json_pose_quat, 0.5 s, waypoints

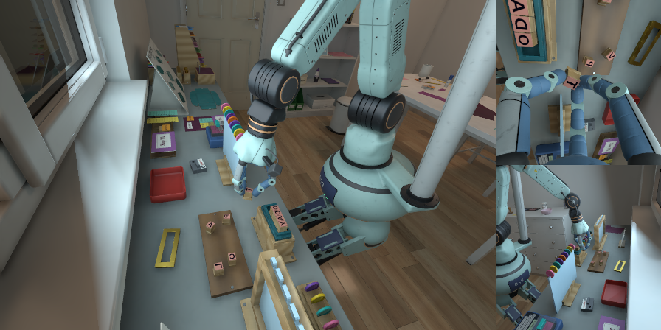R 367 223 131, 15 7 -99, 96 -23 13, 15, tips 0 -27 147, 8 5 147, -10 4 148. Camera 423 643 515, -11 -80 -59, -99 8 8
{"arm": {"position": [0.367, 0.223, 0.131], "rotation": [0.018, 0.780, 0.620, 0.081], "gripper": 0.015, "thumb": [0.000, -0.027, 0.147], "index": [0.008, 0.005, 0.147], "middle": [-0.010, 0.004, 0.148]}}

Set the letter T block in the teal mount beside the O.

{"arm": {"position": [0.307, 0.235, 0.118], "rotation": [0.034, 0.628, 0.770, 0.108], "gripper": 0.014, "thumb": [0.000, -0.026, 0.146], "index": [0.007, 0.004, 0.146], "middle": [-0.010, 0.003, 0.148]}}
